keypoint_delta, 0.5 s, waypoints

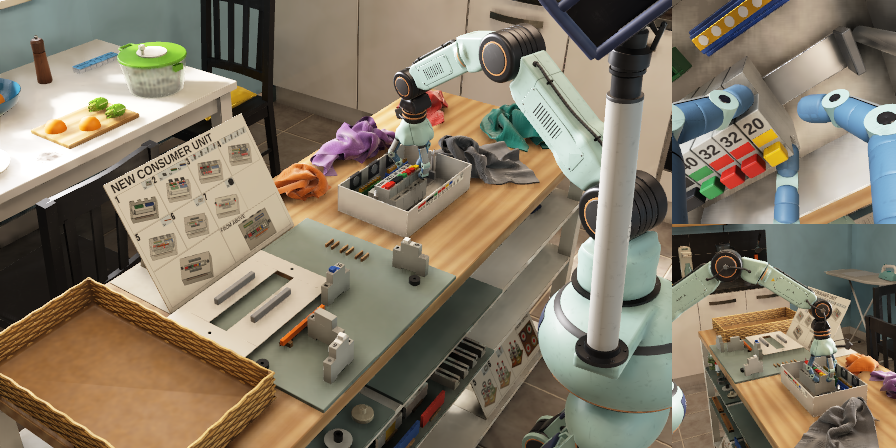R 201 994 1812, 7 99 11, 99 -5 -15, 40, tips 0 -32 146, 17 9 143, -26 19 145. Base. Camera 1074, 0 54 84, 100 0 0

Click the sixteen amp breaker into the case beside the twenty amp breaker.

R468452432486504488523497497t500494500i514508502m495501501 B500500500
